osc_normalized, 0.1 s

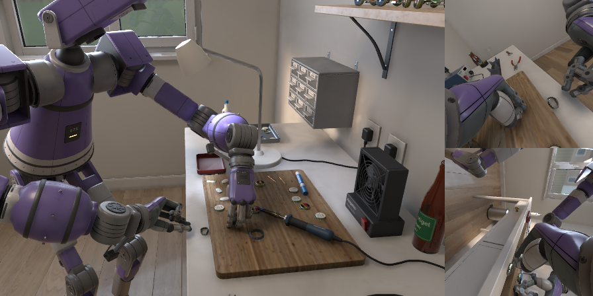R 508 13 784, 53 67 -51, -76 64 5, 0, tips 15 38 124, 16 56 126, 7 43 74, -10 40 66. L 601 90 791, -5 -10 -99, -71 71 -4, 0, tips 14 -45 118, 25 -50 126, 4 -48 123, -10 -42 60. Camera 1049 -497 1316, -58 71 -40, 78 63 -1

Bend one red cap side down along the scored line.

[0.000, 0.000, 0.000, 0.000, 0.000, 0.000, 1.00, 0.000, 0.000, 0.000, 0.000, 0.000, 0.000, 0.000, 0.000, 0.000, 0.000, 0.000, 0.000, 0.005, -0.007, 0.018, -0.006, -0.007, 0.000, 1.00, 0.000, 0.000, 0.000, 0.000, 0.000, 0.000, 0.000, 0.000, 0.000, 0.000, 0.000, 0.000]
